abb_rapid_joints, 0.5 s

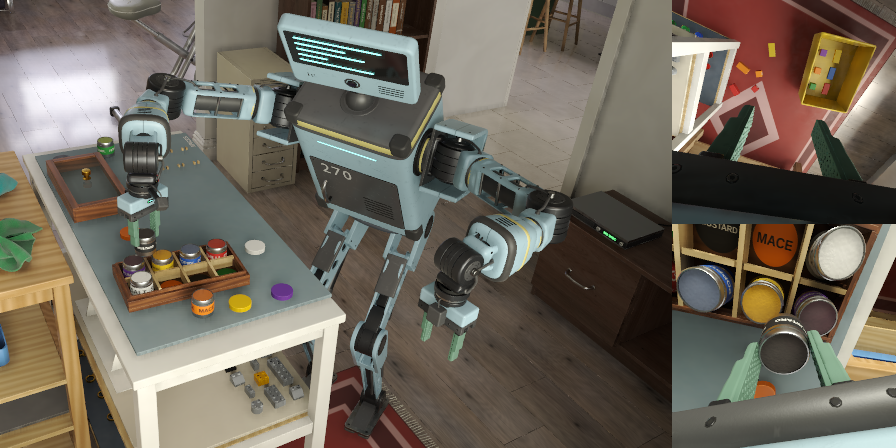R joints 136 42 -106 80 -79 87 -47, 600 -295 115, 0 -2 -100, 99 -11 0, 49. L joints 133 61 -99 85 96 -92 5, 549 434 117, -1 0 -100, 32 95 -1, 62. Torso joints 348. Base. Camera 1647 701 1072, -76 -37 -53, -48 87 9
T_ROB_R: MoveAbsJ [135.6,41.5,-105.7,80.1,-79.2,86.6,-46.9], vmax, fine, tool0;
T_ROB_R: g_MoveTo 49.3;
T_ROB_L: MoveAbsJ [133.1,61.4,-99.4,85.1,95.9,-91.8,4.9], vmax, fine, tool0;
T_ROB_L: g_MoveTo 62.3;
Set_torso [348.2];
Set_base [0.0,0.0,0.0];

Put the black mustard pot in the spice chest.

T_ROB_R: MoveAbsJ [135.5,32.3,-104.5,86.2,-77.9,84.9,-31.8], vmax, fine, tool0;
T_ROB_R: g_MoveTo 45.4;
T_ROB_L: MoveAbsJ [133.1,61.4,-99.4,85.2,95.9,-91.7,4.9], vmax, fine, tool0;
